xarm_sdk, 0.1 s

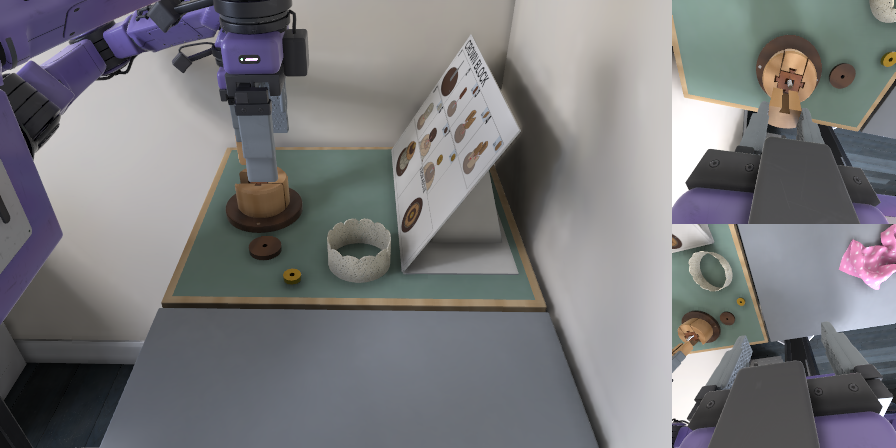R 488 16 343, 0 0 -100, 0 -100 0, 94. L 380 394 174, 1 0 -100, 3 -100 0, 39. Base. Camera 582 -494 614, -4 80 -59, 100 3 -3
right.set_servo_cartesian([488.3, 16.3, 343.2, -179.9, 0.1, -0.1])
right.set_gripper_position(850)
left.set_servo_cartesian([379.7, 394.3, 173.9, -179.9, -0.7, 1.5])
left.set_gripper_position(352)
base.move(0.0, 0.0, 0.0)

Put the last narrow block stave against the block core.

right.set_servo_cartesian([488.9, 16.4, 342.9, -179.9, 0.0, -0.1])
left.set_servo_cartesian([366.2, 388.1, 148.4, -180.1, -0.2, -0.9])
left.set_gripper_position(252)
